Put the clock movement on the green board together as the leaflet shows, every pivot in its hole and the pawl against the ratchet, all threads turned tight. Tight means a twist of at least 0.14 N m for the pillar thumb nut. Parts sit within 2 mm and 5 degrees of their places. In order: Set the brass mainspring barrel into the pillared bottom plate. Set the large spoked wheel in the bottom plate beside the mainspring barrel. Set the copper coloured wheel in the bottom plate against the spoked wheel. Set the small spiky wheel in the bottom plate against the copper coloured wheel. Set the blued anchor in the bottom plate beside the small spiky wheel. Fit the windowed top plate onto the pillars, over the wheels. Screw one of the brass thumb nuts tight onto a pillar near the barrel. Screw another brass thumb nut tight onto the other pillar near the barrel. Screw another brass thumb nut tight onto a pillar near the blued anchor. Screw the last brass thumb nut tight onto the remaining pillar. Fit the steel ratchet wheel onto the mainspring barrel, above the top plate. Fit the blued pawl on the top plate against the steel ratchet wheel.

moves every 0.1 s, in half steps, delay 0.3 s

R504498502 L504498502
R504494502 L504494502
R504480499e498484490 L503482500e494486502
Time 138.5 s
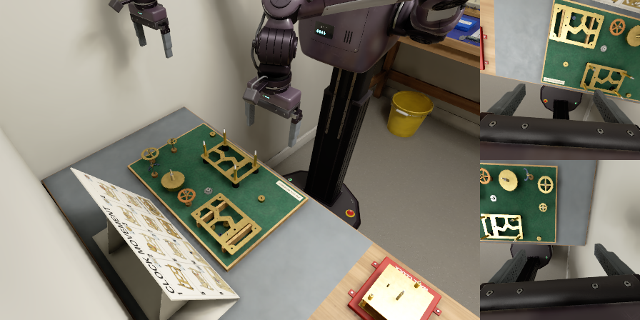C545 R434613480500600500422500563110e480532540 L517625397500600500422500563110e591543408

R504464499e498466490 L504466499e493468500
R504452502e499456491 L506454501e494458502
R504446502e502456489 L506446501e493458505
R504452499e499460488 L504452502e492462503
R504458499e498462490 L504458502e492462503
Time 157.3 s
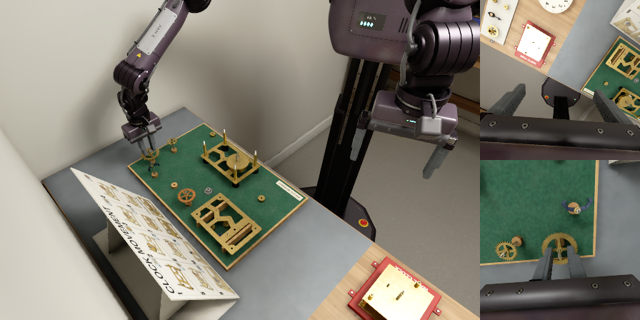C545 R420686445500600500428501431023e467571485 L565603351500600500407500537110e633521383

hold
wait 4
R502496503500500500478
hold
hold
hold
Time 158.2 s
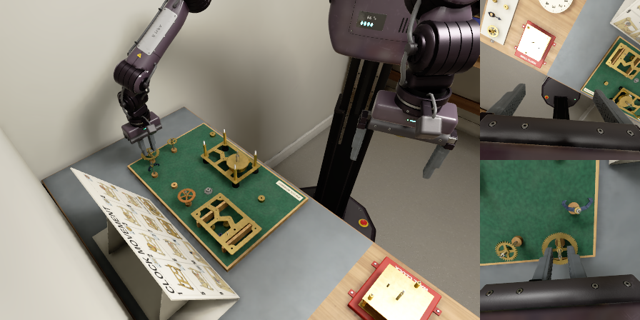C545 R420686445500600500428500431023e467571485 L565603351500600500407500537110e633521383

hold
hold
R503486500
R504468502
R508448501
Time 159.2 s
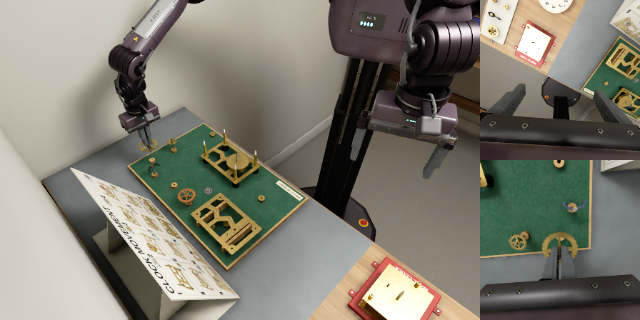C545 R422674445500600500428500431004e467567491 L565603351500600500407500537110e633521383

R598472497
R601482498
R603490497
R601496495499500498500
R600498496
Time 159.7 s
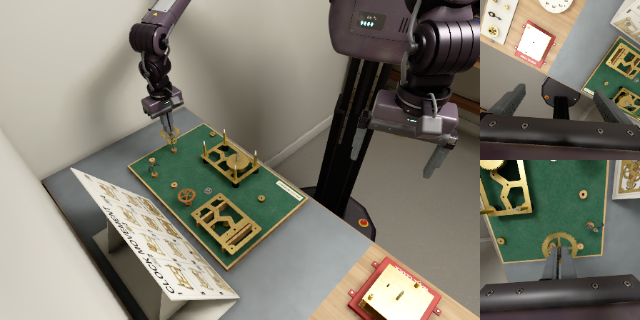C545 R444661444500600500428500431004e470564507 L565603351500600500407500537110e633521383

R601498498
R603500497
R601506498
R590518496
R572532499
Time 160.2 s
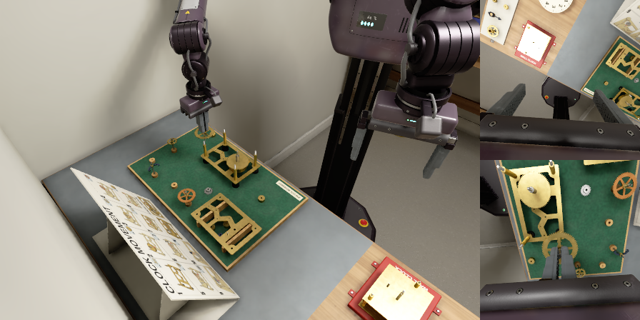C545 R472660443500600500428500431004e471564512 L565603351500600500407500537110e633521383

R548538498
R522534500e491502470
R507524503e492498479
hold
hold
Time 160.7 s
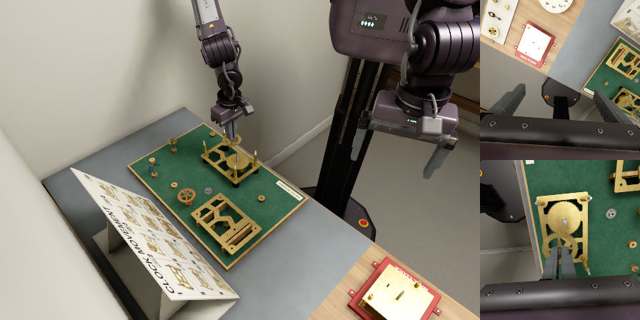C545 R491668442500600500428500430004e469565505 L565603351500600500407500537110e633522383

hold
hold
R503498500
hold
hold
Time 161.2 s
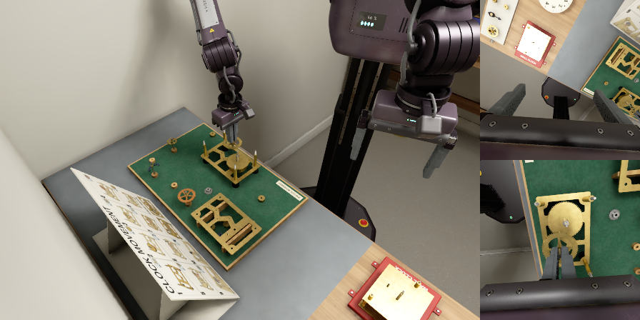C545 R491670442500600500428500431004e469565504 L565603351500600500407500537110e633521383

hold
R504500502
R502506503
R501510502500500503500
R501510502
R503508500
R503508500
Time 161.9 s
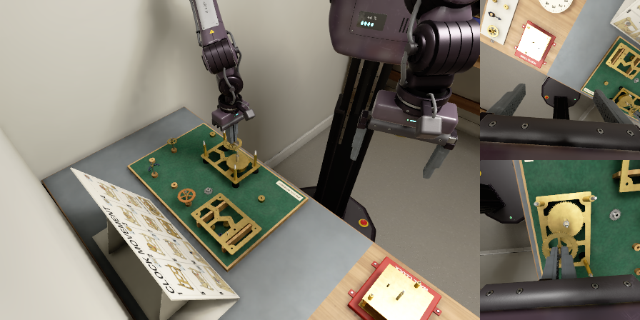C545 R491672442500600500428500431004e469565503 L565603351500600500407500537110e633522383

R501508502
R501508502
R503508500
R503510500
R503510500
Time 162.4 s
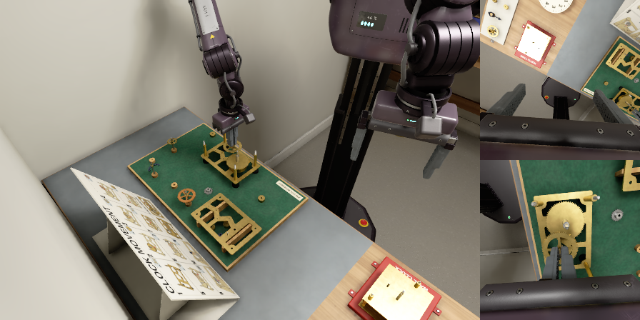C545 R491675442499600500428499431004e468565502 L565603351500600500407500537110e633522383

R504508502
R502508503
R501510502
R503510500
R504508502
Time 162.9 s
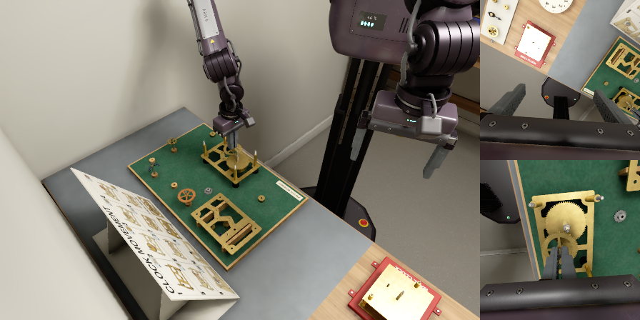C545 R491678442499600500428499430004e468566500 L565603351500600500407500537110e633522383

R503508500
R501508502
R501508502
R503506500
R503498500
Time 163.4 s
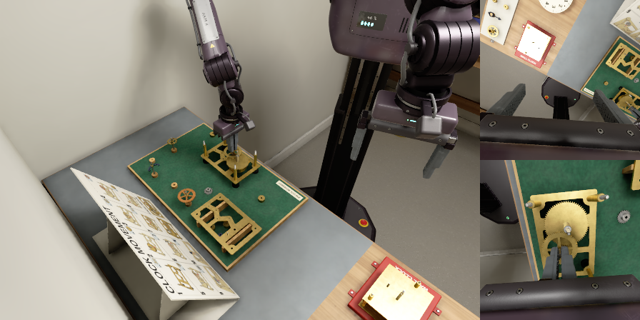C545 R491681442499600500428499431004e468567498 L565603351500600500407500537110e633522383

hold
hold
hold
hold
hold
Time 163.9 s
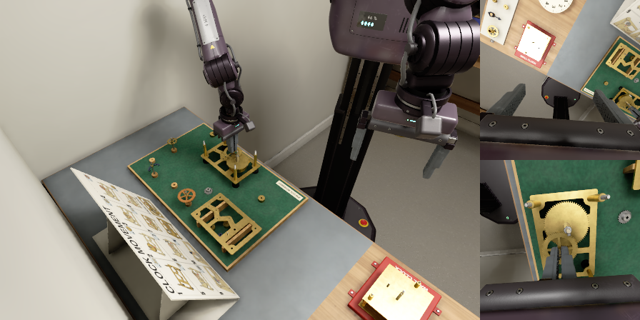C545 R491681442499600500428499431004e468567498 L565603351500600500407500537110e633522383

R503498500500500500518
hold
hold
hold
hold
hold
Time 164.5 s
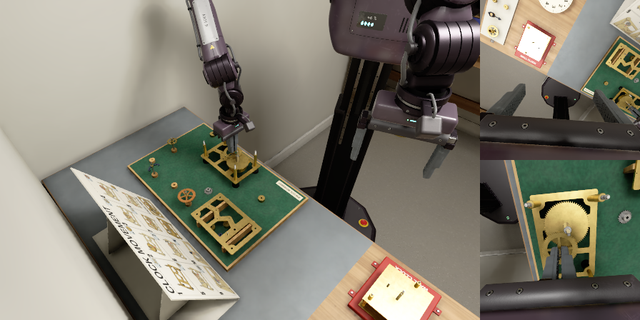C545 R491681442500600500428500431004e468567498 L565603351500600500407500537110e633522383

R502492503
R502472503
R499450498
R493434490
R482432474
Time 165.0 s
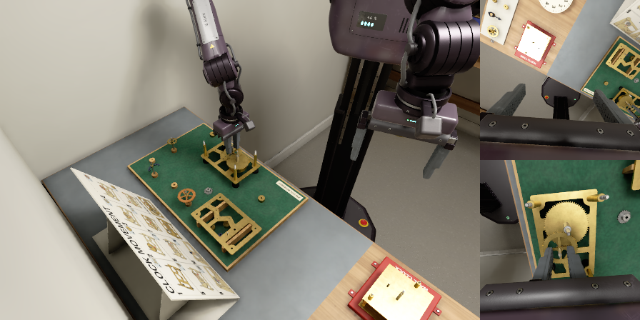C545 R491680442500600500428500431022e468567498 L565603351500600500407500537110e633522383

R466454451
R449480431
R442494424
R442498424e492492422
R443500425
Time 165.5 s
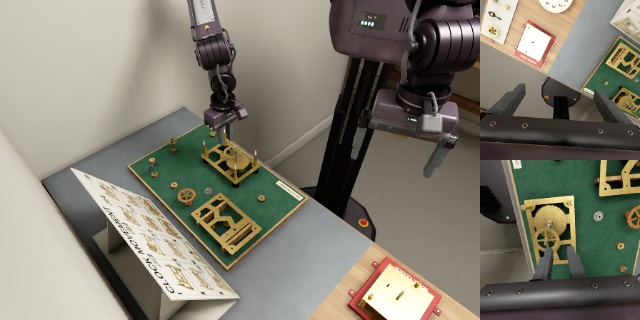C545 R484666434500600499428499431022e468564500 L566603351500600500407500537110e633522383

R443500425
R447508427
R449518431500500500500
R455532439
R465540454
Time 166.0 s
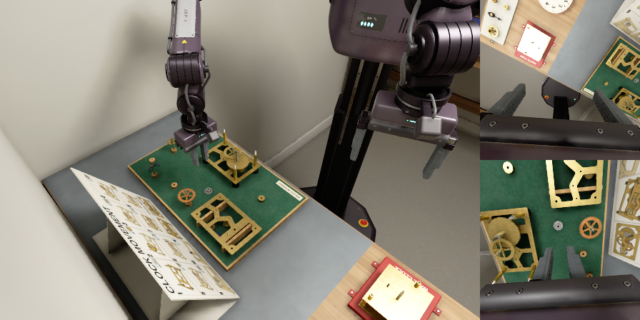C545 R467666412500600500428500431022e467563481 L565603351500600500407500537110e633521383

R481540477
R494532495
R501514502
hold
hold
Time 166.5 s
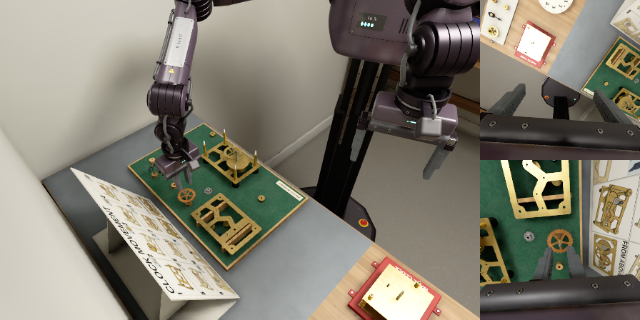C545 R458676399501600501428501430022e470568463 L565603350500600500407500537110e633521383

hold
hold
hold
R502506503
R505514504
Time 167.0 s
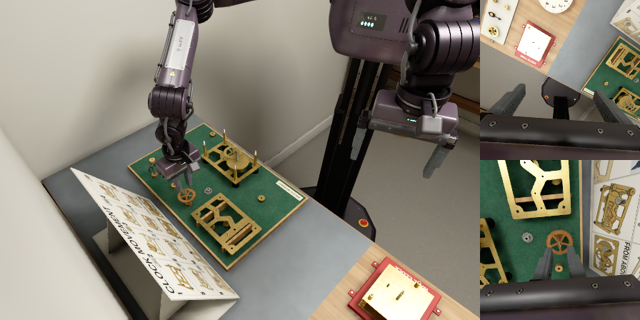C545 R458677399500600500428500431022e471569462 L565603351500600500407500537110e633521383

R505522504
R504528502
R503526500
R503516500e509506484
R502508503
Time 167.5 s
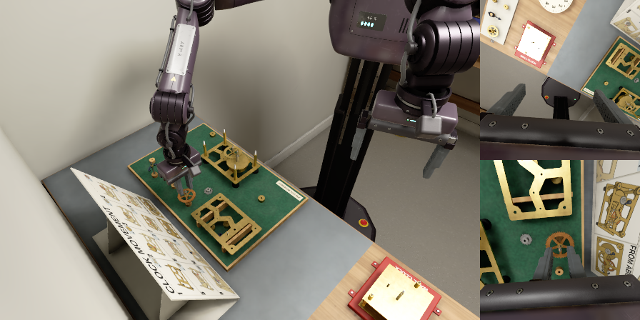C545 R458682400500600500428500431022e471571462 L565603351500600500407500537110e633521383

R504500502
hold
hold
hold
R503498500500500500478
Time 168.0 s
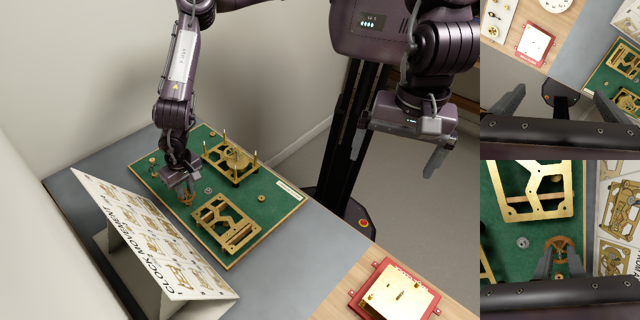C545 R458685399500600500428500431022e472573460 L565603351500600500407500537110e633521383

hold
hold
hold
hold
hold
hold
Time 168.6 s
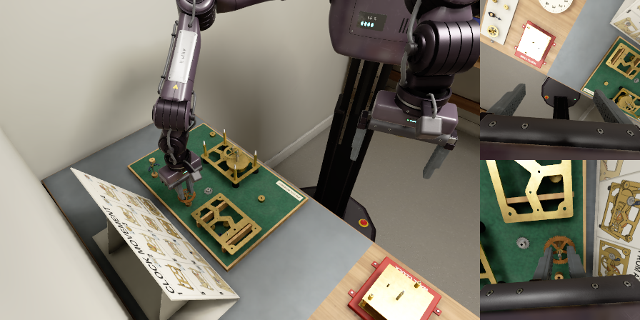C545 R458685399500600500428500431020e472573459 L565603351500600500407500537110e633521383

hold
R502486503
R502468503
R507452510
R516442523
R529446545
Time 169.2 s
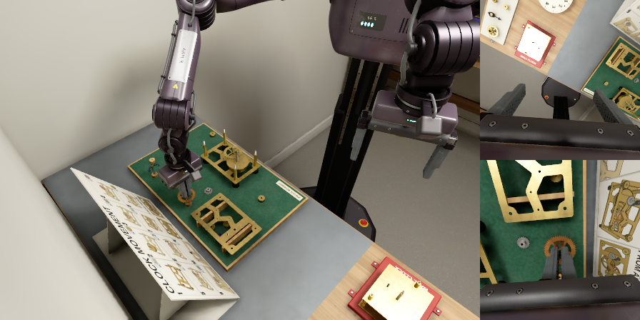C545 R458685399500600500428500431004e472572460 L565603351500600500407500537110e633521383

R541460569500498500500
R548474583
R552484585e492492576
R552492585e496490568
R552496585
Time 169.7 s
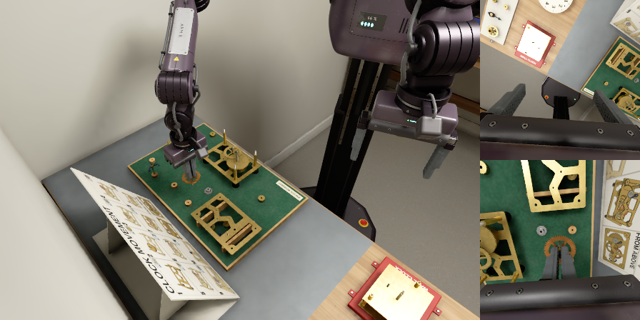C545 R463672409500600500428500430004e468566474 L565603351500600500407500537110e633521383

R549496581
R543498572
R534498556
R526500541
R517500525500500500500
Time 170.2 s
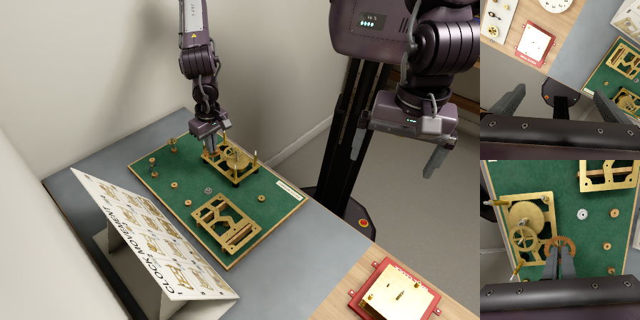C545 R477670432500600500429500430004e467564497 L565603351500600500407500537110e633521383

hold
hold
hold
hold
hold
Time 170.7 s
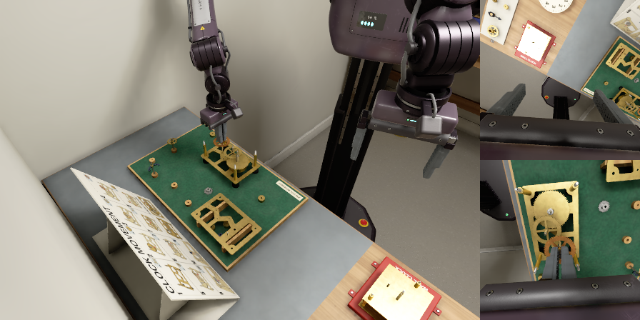C545 R482670442500600500429500430004e469565506 L565603351500600500407500537110e633522383

R502500503
R504504502
R503508500
R503510500
R503510500
R503508500
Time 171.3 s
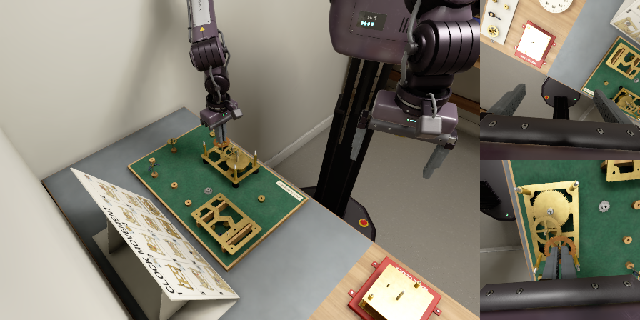C545 R482670442500600500429500430004e469565506 L565603351500600500407500537110e633521383

R503508500
R501508502
R502508503
R504510502
R503510500
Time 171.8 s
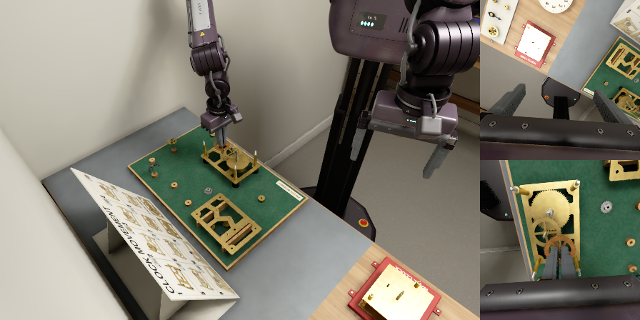C545 R482674442500600500429500430004e469565504 L565603351500600500407500537110e633521383

R503508500
R504508502
R502510503
R501510502
R503508500
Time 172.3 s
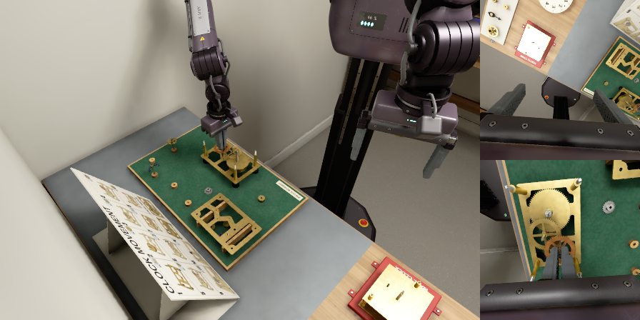C545 R482677442500600500429500430004e468566502 L565603351500600500407500537110e633521383

R503508500
R503508500
R503508500
R502508503
R503498500
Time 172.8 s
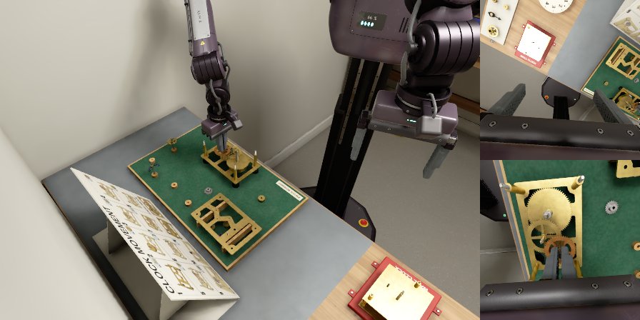C545 R482680442500600500429500430004e468566501 L565603351500600500407500537110e633521383

hold
R501498502
hold
hold
hold
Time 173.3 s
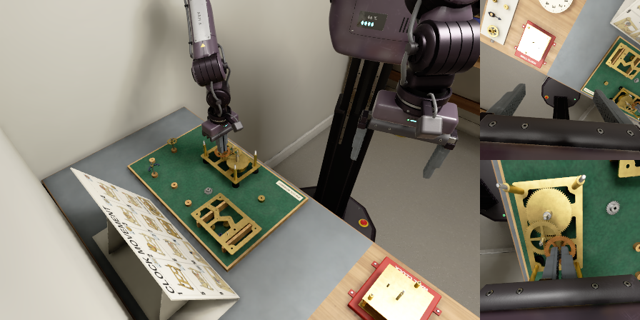C545 R482681442500600500429500430004e468567500 L565603351500600500407500537110e633521383

R503498500500500500518
hold
hold
R502498503
hold
hold
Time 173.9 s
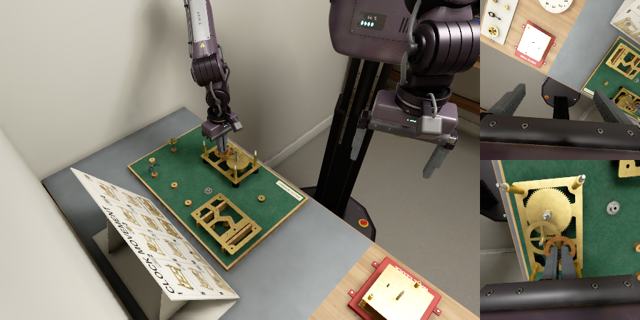C545 R482681441500600500429500430005e468567500 L565603351500600500407500537110e633521383

R503498500
R503484500
R503464500
R490446507
R469436515501502502500
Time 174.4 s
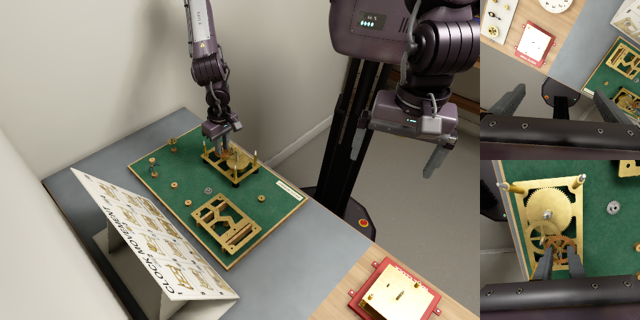C545 R482681442500600500429500430022e468567500 L565603351500600500407500537110e633521383

R446450523
R424476531
R410492536
R409498537500500500500
R410502536
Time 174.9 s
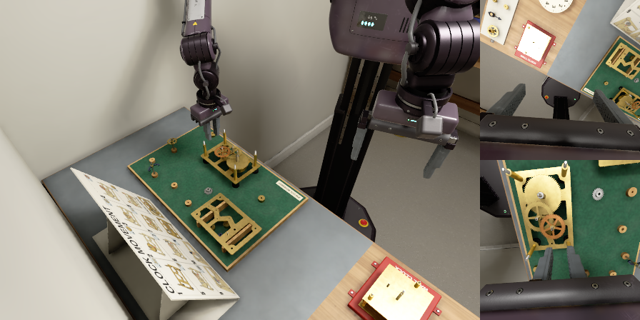C545 R473668445500600500428500431022e470564510 L566603351500600500407500537110e633521383

R410508536
R419516534
R430526529
R452534522
R477536509
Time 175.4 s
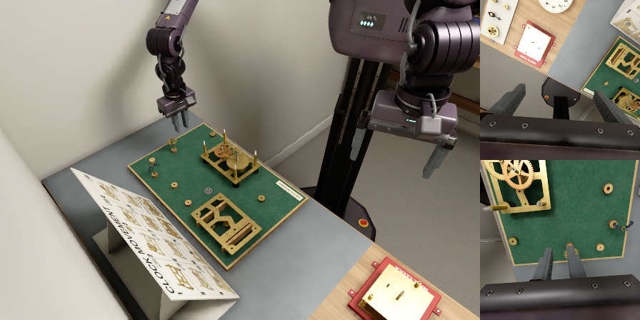C545 R449668454500600500428500431022e473564516 L565603351500600500407500537110e633522383

R493526505
hold
R504498502
hold
R503498500
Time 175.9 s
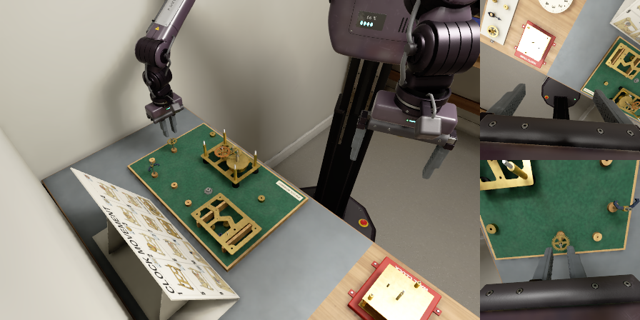C545 R437677459500600500428500431022e471565511 L565603351500600500407500537110e633521383

hold
hold
hold
R503502500
R503510498
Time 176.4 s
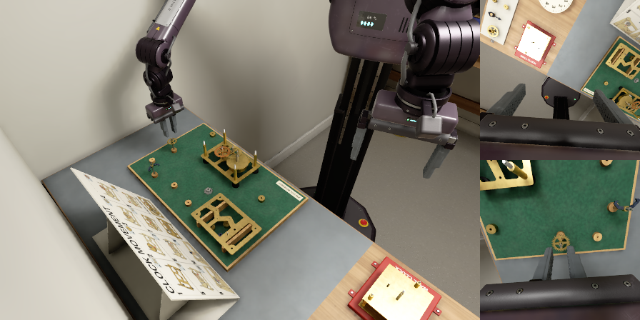C545 R437677459500600500428500431022e471565511 L565603351500600500407500537110e633521383

R503520498
R503526500
R503522500
R502514499
R504506502
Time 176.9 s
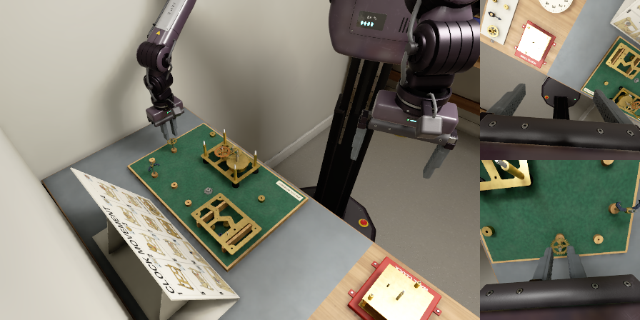C545 R438681458500600500428500431022e470565509 L565603351500600500407500537110e633521383

hold
hold
hold
hold
R503498500500500500478
